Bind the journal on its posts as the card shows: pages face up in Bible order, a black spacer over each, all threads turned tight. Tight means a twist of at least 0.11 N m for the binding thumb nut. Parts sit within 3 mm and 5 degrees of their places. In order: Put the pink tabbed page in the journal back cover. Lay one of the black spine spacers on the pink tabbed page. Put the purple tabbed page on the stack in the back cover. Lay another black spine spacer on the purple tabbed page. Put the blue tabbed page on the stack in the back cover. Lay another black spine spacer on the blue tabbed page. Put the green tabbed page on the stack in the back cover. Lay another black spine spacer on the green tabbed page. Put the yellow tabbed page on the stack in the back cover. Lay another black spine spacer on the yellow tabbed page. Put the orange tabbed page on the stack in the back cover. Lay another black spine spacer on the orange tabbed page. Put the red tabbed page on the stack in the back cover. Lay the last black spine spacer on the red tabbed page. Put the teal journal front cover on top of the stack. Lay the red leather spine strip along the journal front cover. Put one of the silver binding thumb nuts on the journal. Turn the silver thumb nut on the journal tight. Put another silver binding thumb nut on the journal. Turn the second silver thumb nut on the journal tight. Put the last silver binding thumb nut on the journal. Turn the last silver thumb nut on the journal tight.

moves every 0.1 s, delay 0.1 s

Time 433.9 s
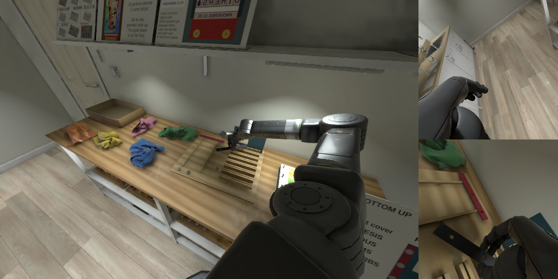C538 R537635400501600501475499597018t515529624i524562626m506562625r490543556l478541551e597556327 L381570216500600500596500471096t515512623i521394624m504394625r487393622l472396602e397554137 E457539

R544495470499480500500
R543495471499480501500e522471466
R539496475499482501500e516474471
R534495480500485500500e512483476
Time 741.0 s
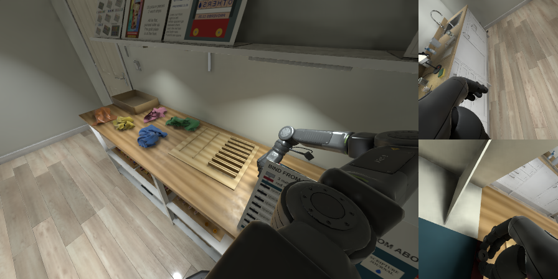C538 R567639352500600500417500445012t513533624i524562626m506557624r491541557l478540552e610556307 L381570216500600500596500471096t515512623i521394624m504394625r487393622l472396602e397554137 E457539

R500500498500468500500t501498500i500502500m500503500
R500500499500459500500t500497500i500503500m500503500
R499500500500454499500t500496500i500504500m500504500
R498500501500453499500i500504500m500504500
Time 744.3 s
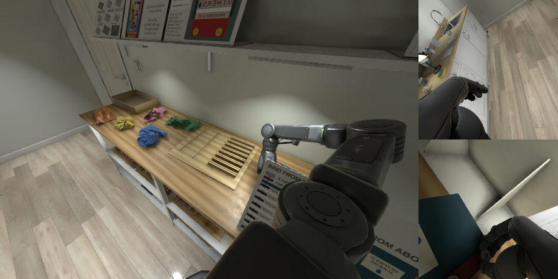C538 R567639351500600500481500402010t511535624i525561625m505559625r490543556l478541551e603556320 L381569216500600500596500471096t515512623i521394624m504394625r487393622l472396602e396554137 E457539

hold
hold
Rt504515495i498492497m500494497
Rt500502500i500499500m500499500
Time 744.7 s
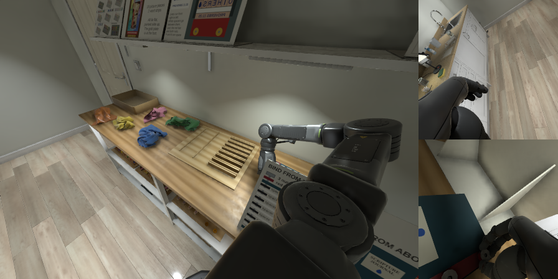C538 R567639351500600500487500401010t513535624i525562625m505559625r490543556l478542551e602556320 L381569216500600500596500471096t515512623i521394624m504394625r487393622l472396602e397554137 E457539

R499498500t500499500i500501500m500501500
R499497500t502505499i498499500m501500500r500498510l501497508
R499498500t503517495i497493498m501494498r500498508l501498507
Rt504527490i497488496m500489495r500499504l501499503
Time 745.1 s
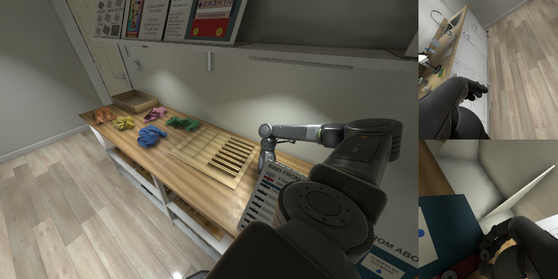C538 R567639351500600500487500401014t513533624i525563625m505560625r490542557l478541552e602556320 L381569216500600500596500471096t515512623i521394624m504394625r487393622l472396602e397554137 E457539

Rt504529488i498485495m500487494r500500497l501501498
Rr500500497
Rr500500497l500501498
Ri497487495r500500497l500500498
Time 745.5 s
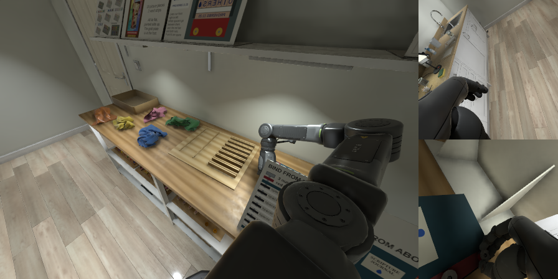C538 R567639351500600500487500401010t514535624i525562625m506560625r490541560l479540555e602556320 L381569216500600500596500471096t515512623i521394624m504394625r487393622l472396602e397554137 E457539

Rl500500498
hold
Rr500501498l500501498
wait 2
R499498500500502500500r499501499l500501499
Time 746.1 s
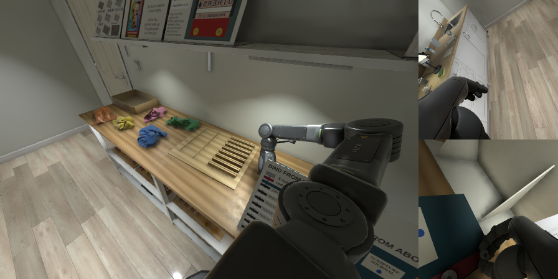C538 R567639351500600500487500401010t514535624i525561625m507560625r490541557l478541551e602556320 L381569216500600500596500471096t515512623i521394624m504394625r487393622l472396602e397554137 E457539

R499498500500505500500
R499498500500510500500
R499499500500514500500
R499499500500516500500
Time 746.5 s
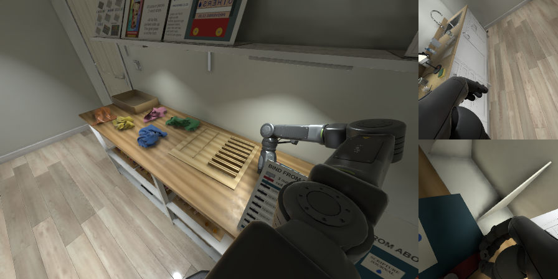C538 R567639351500600500478500403010t513535624i525561625m507560625r490542556l478542551e603556319 L381569216500600500596500471096t515512623i521394624m504394625r487393622l472396602e397554137 E457539

R499498500500517500500
R499498500500518500500
R499498499500518500500
R499498499500518500500
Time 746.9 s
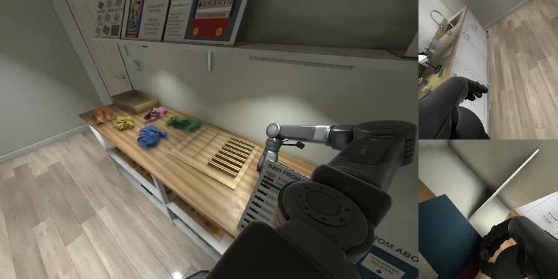C538 R567639351500600500455500411010t513535624i525561625m507560625r490542556l478542551e605555316 L381569216500600500596500471096t515512623i521394624m504394625r487393622l472396602e397554137 E457539

R499498500500518500500
R499498500500517500500
R499498500500517500500t506528488i497488496r500501500
R499498500500513500500
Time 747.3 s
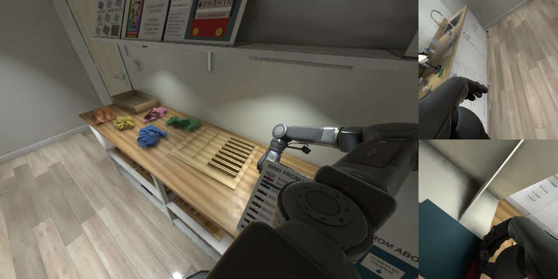C538 R568639351500600500432500426010t513536624i525562625m507560625r490542556l478542551e608554311 L381569216500600500596500471096t515512623i521394624m504394625r487393622l472396602e396554137 E457539

R499498500500509500500
R498499500500507500500
R498499500500506500500
R498498500500506500500
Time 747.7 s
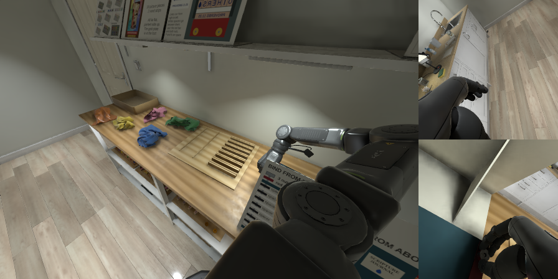C538 R568639351500600500425500434010t515536624i525562625m507560625r490543556l478542551e609554310 L381569216500600500596500471096t515512623i521394624m504394625r487393622l472396602e396554137 E457539

R498498500500506500500
R499498499500510500500
R499498500500514500500
R499498500500515499500
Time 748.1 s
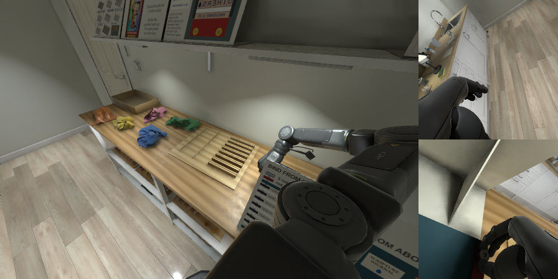C538 R568639351500600500418500443010t515536624i525562625m507560625r490543556l478542551e610553308 L381569216500600500596500471096t515512623i521394624m504394625r487393622l472396602e396554137 E457539

R499498500501513500500
R498499500501509500500m499487493
R498499500500505500500
hold
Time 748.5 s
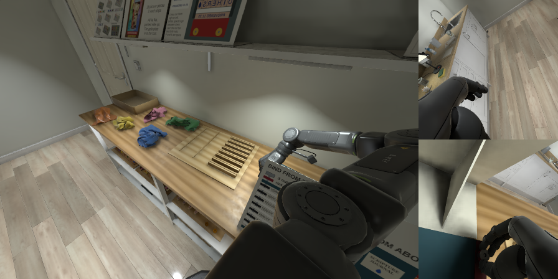C538 R568639351500600500410500457010t514536624i525562625m507560625r490543556l478542551e611552304 L381569216500600500596500471096t515512623i521394624m504394625r487393622l472396602e396554138 E457539

R498498500500501500500
hold
R499499500500500500500
hold
hold
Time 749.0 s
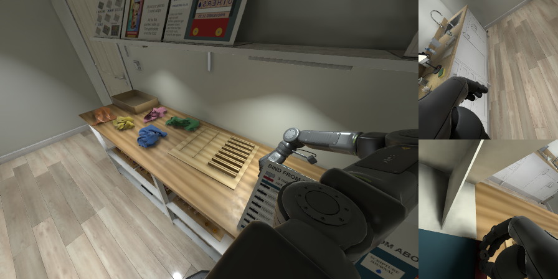C538 R568639351500600500409500458010t513536624i525562625m507560625r490543556l478542551e612552304 L381569216500600500596500471096t515512623i521394624m504394625r487393622l472396602e396554137 E457539

hold
hold
R498499500500502500500
R498499500500505500500
R499499500500508500500
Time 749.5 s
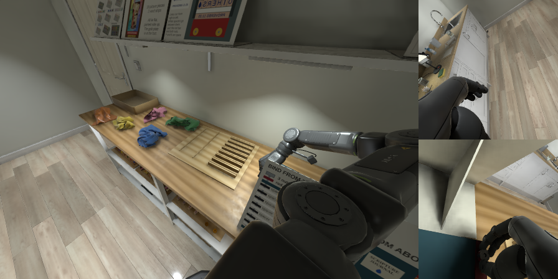C538 R568639351500600500409500459010t513536624i525562625m507560625r490543556l478542551e612552304 L381569216500600500596500471096t515512623i521394624m504394625r487393622l472396602e396554138 E457539

R499499500500509500500
R499499500500510500500t508527488m498486493
R499499500500510499500
R498499500500508499500
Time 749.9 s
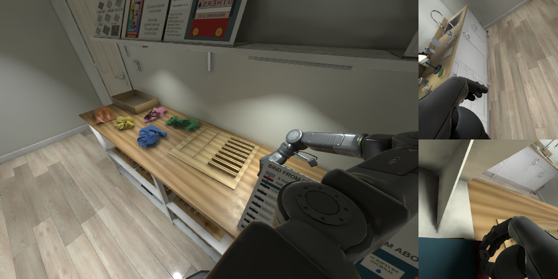C538 R568639351500600500404500471010t512536624i525562625m506560625r490543556l478542551e613552301 L381569216500600500596500471096t515512623i521394624m504394625r487393622l472396602e396554138 E457539

R498499500500505500500t508527488m500490496
Ri496485494m501496499
R499499499500501500500
hold
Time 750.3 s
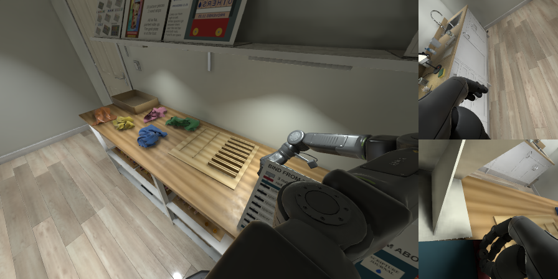C538 R568639351500600499403500477007t514537624i525564625m505554623r490543556l478542551e613551299 L381569216500600500596500471096t515512623i521394624m504394625r487393622l472396602e396554137 E457539

hold
R499499499500502500500
R499499499500505500500
R499499499500507499500
R499499499500509499500
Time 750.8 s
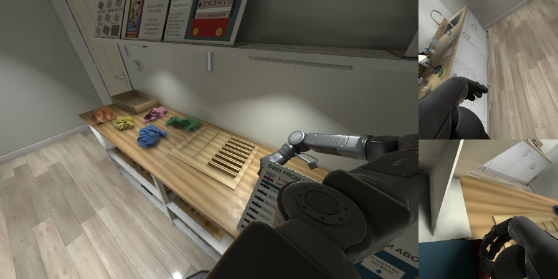C538 R568639351500600500402499482007t514538624i525564625m505554623r490543556l478542551e614551298 L381569216500600500596500471096t515512623i521394624m504394625r487393622l472396602e396554137 E457539

R499499499500510500500
R499499499500510500500
R499499499500508500500
R498499499500505500500
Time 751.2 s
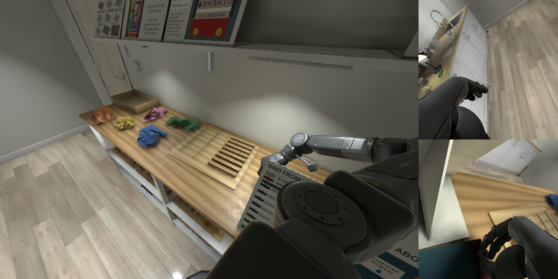C538 R568639351500600500400500494007t513538623i525564625m506555623r490543556l478542551e615550295 L381569216500600500596500471096t515512623i521394624m504394625r487393622l472396602e396554138 E457539

R498499500499503500500
hold
hold
Rt506520492i498487496m500497499
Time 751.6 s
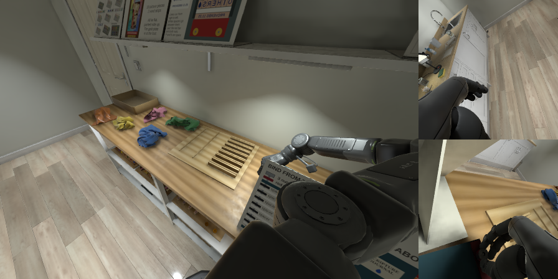C538 R568639351499600499400499498007t513538623i525563625m506555623r490543556l478542551e615550295 L381569216500600500596500471096t515512623i521394624m504394625r487393622l472396602e396554138 E457539

R498499499501499499500t502507498i499496499m500499500
R498499498501493499500t500499500i500501500m500501500
R497498496500483499500t500499500i499502500
R497499497500467500500t500499500i500502500m500502500
R498499499500454500500t500498500i500502500m500503500
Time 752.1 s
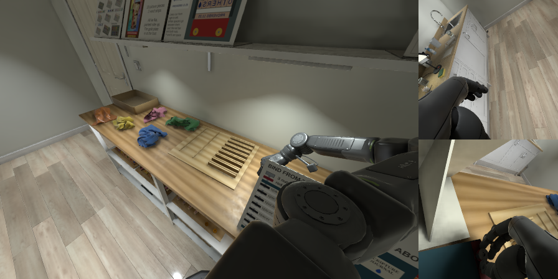C538 R567639350500600500401500487010t512535624i525565626m505556623r490543556l478542551e614550297 L381569216500600500596500471096t515512623i521394624m504394625r487393622l472396602e396554138 E457539

R498499501500447500500t501493500i500505500m500508501r500499501l500499501
R498499501499447499500t502492500i499505500m501511502r500499502
R499499500499456499500m501511502r500498506l501498505
R499499501500469499500t502504500i499496500m501500501r500498509l501498508
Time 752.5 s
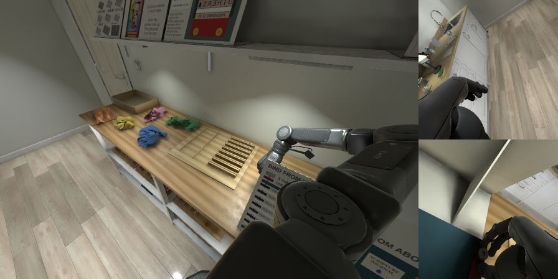C538 R567639349500600500431500428022t513530624i525570626m506563624r490542557l478541551e609553310 L381569216500600500596500471096t515512623i521394624m504394625r487393622l472396602e396554137 E457539

R499499500500484500500t501505501i499494500
R499499500500494500500
Rt501504500i500499500m500499500
Rt500505500
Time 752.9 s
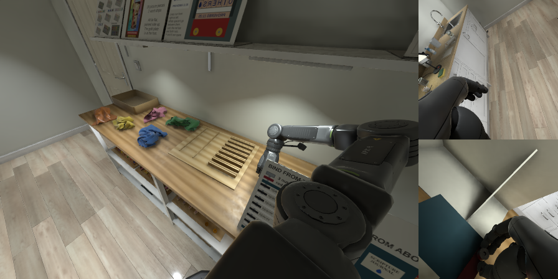C538 R567639349500600500455500411019t515532625i524567626m507564625r490540566l479539559e606554315 L381569216500600500596500471096t515512623i521394624m504394625r487393622l472396602e397554137 E457539

Rt500505500m500501500
Rt500504500
Rt500505500
Rt501509497i499493498m499494498r500500499l500500499
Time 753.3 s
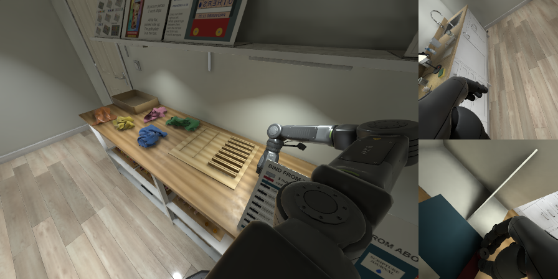C538 R567639350500600500455500411015t515537625i524568626m507565626r490540566l479539559e606554315 L381569216500600500596500471096t515512623i521394624m504394625r487393622l472396602e397554137 E457539

Rt502519492i498487497m499489496r500500497l500500497
Rt504527487i498483495m499485494l501500497
Rm500487494r500500497
Ri497483495r500500497l501501498
Ri496482494m500496499l501501498
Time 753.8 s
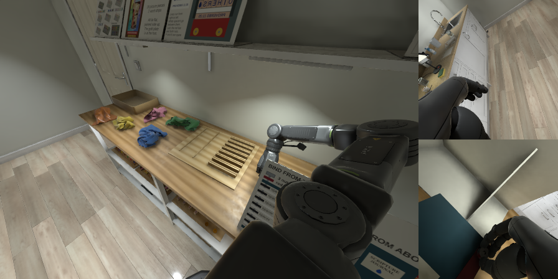C538 R567639350500600500455500411007t515540624i525567626m505557623r490540563l479539556e606554315 L381569216500600500596500471096t515512623i521394624m504394625r487393622l472396602e397554137 E457539

Rt503525488r500500497l500500498
Ri497481493r500501497l500500498
hold
R499500500i497480493r500501498l500501498
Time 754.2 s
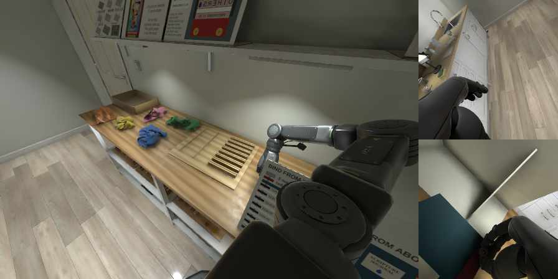C538 R567639350500600500455500411006t514540623i524567626m505556623r490540559l479540554e606554315 L381569216500600500596500471096t515512623i521394624m504394625r487393622l472396602e397554137 E457539

hold
Rr500501498l500501498
R499500500500501500500
R499500500500503500500
R499500500500506499500m501497499r499501499
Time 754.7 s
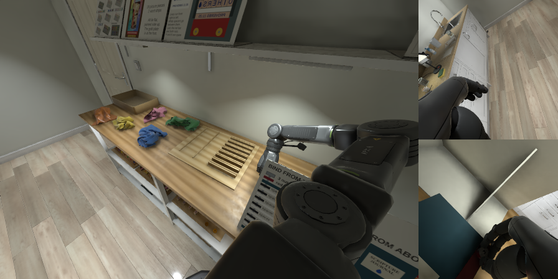C538 R567639350500600500454500411006t514541623i524567626m505556623r490542556l478541551e606554315 L381569216500600500596500471096t515512623i521394624m504394625r487393622l472396602e397554137 E457539

R499500500500509499500
R499500500500511500500
R500500500500511500500
R500500500500512500500
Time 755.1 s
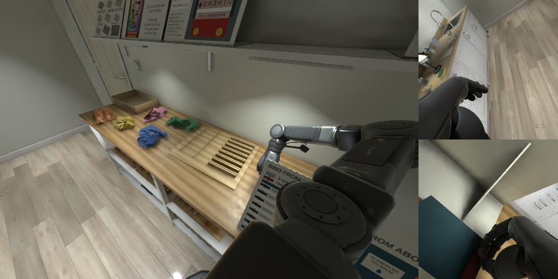C538 R567638350500600500442500419006t512542623i524567626m506557624r490542556l478541551e607553313 L381569216500600500596500471096t515512623i521394624m504394625r487393622l472396602e397554137 E457539

R499500500500512500500
R499501500499512500500t508520491i496479493m500495498r500501500
R500502501499512500500t506517492i497484495m499492496
R500502501500510500500
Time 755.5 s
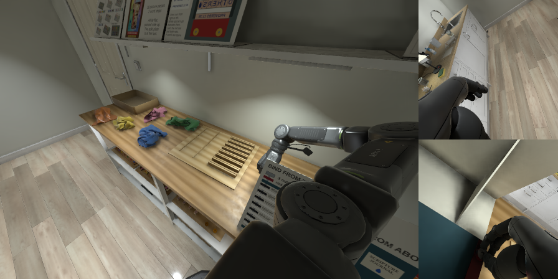C538 R567638350500600500431500428000t511547621i524565625m506557624r490543556l478541551e608553311 L381569216500600500596500471096t515512623i521394624m504394625r487393622l472396602e397554138 E457539

R499502501500507499500
R499502501500505500500e502504497
R499502502500505500500
R499502502500505500500
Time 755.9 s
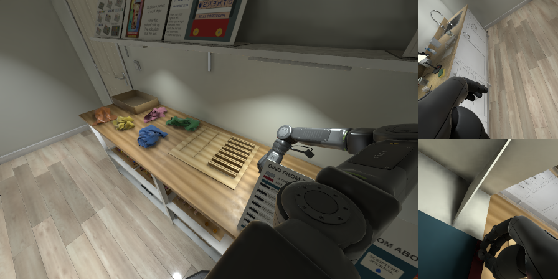C538 R567638350500600500424500435000t510547621i524565625m505557624r490543556l478541551e609553309 L381569216500600500596500471096t515512623i521394624m504394625r487393622l472396602e396554138 E457539

R499502502500504500500
R499502502500504500500
R499502502500504500500
R499502501500504500500
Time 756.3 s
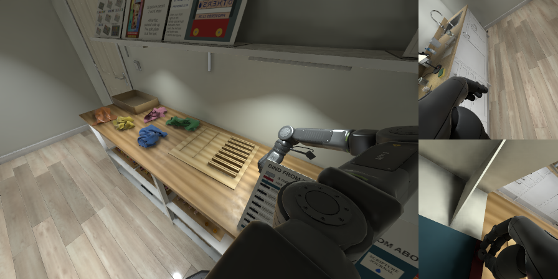C538 R567638350500600500421500439000t510547621i524565625m505557623r490543556l478541551e610553308 L381569216500600500596500471096t515512623i521394624m504394625r487393622l472396602e396554138 E457539

R500502501500504500500
R500502501500504499500
R500502501500504499500
R500502500500505500500
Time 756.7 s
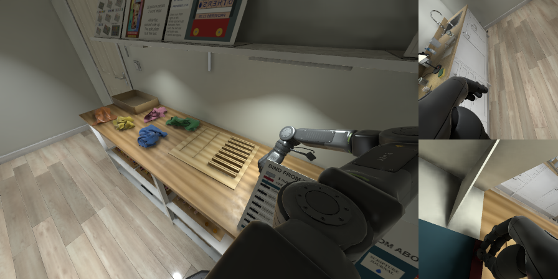C538 R567638350500600500417500444000t511547621i523565625m505556623r490543556l478541551e611553306 L381569216500600500596500471096t515512623i521394624m504394625r487393622l472396602e397554138 E457539

R500502500500508500500
R500502501500509500500
R500502501499507500500
R500502500499504500500
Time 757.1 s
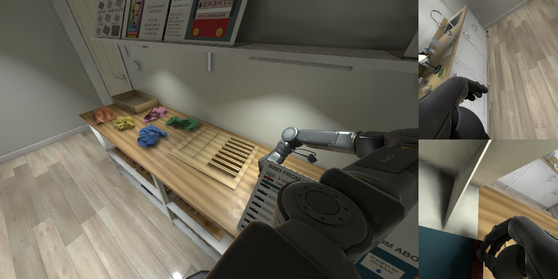C538 R567638350500600500412500452000t511548621i523564625m505556623r490543556l478541551e612552304 L381569216500600500596500471096t515512623i521394624m504394625r487393622l472396602e397554138 E457539

hold
hold
R500498500
R500493500
R500490501t507518491i498486495m500492496
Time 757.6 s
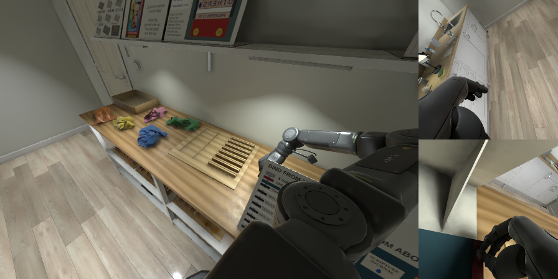C538 R567638350500600500411500454000t510547621i523563625m505556623r490543556l478541551e612552304 L381569216500600500596500471096t515512623i521394624m504394625r487393622l472396602e397554138 E457539

R500491501t504512495i500494498m500493497
R499494500t501494502i501503501m500499500r500499504l500499501
Rt500484504i501510502m500505501l501498505
Rt501478504i501515502m500510501r500498507l500499504
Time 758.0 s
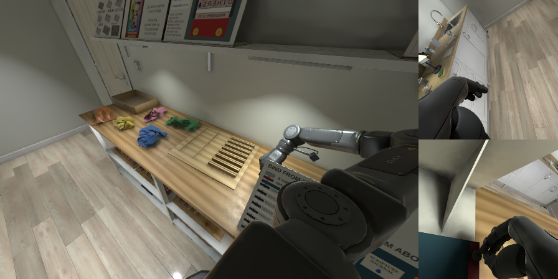C538 R567635350500600500411500454000t514550620i523557623m506557624r490543557l478541551e612552302 L381569216500600500596500471096t515512623i521394624m504394625r487393622l472396602e396554138 E457539

Rt500480503m501510501l500499503
R499499501t501487501i500506500r500500503l500500502
Ri500499500r500500502
Ri500497500m500501500r500500502l501500502
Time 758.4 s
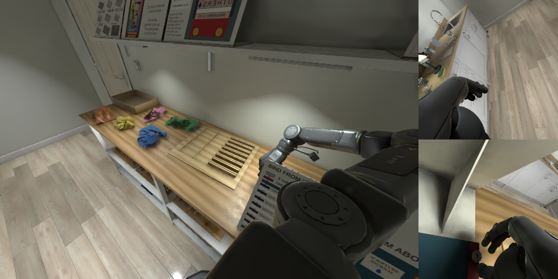C538 R567635350500600500411500454027t514528624i524571625m506567625r490541563l478539556e612551302 L381569216500600500596500471096t515512623i521394624m504394625r487393622l472396602e396554138 E457539

hold
Rl500500502
Rr500499501l500500502
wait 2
R499499500500498500500
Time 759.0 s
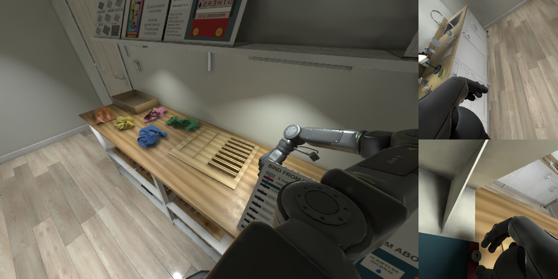C538 R567635350500600500411500454028t515525624i524568625m506568625r490540566l478539559e612551302 L381569216500600500596500471096t515512623i521394624m504394625r487393622l472396602e396554138 E457539

R499499500500496500500
R499500500500494500500
R499500500500493500500
R499500500500492500500
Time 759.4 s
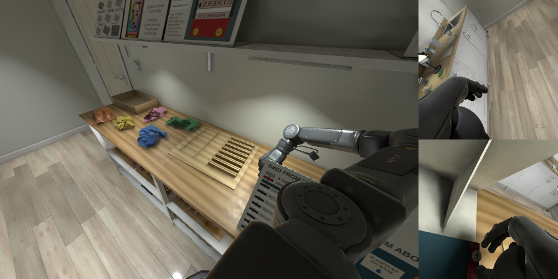C538 R567635350500600500413500450028t515525624i524568625m506568625r490540566l478539559e612552303 L381569216500600500596500471096t515512623i521394624m504394625r487393622l472396602e396554138 E457539

R499499500501492499500
R499499499500492499500
R499499499500492500500
R500500499500492500500
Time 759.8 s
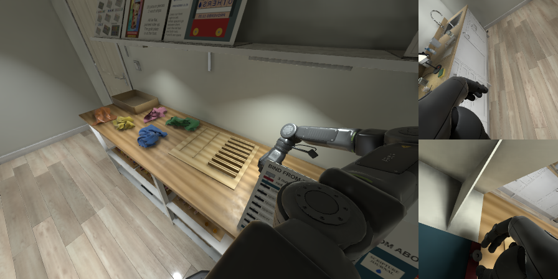C538 R567635349500600500419500441028t515525624i524568625m506568625r490540566l478539559e611552305 L381569216500600500596500471096t515512623i521394624m504394625r487393622l472396602e396554138 E457539

R500500499500492500500
R499500500500492500500
R499499500500492500500
R499499500500492500500
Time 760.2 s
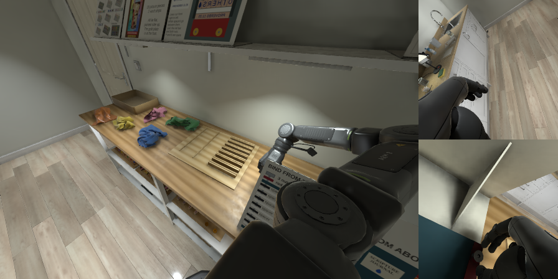C538 R568635349500600500427500432028t515525624i524568625m506568625r490540566l478539559e610552307 L381569216500600500596500471096t515512623i521394624m504394625r487393622l472396602e396554138 E457539

R499499499500492500500
R499499499500492499500
R499500499500492499500
R499500500500492500500
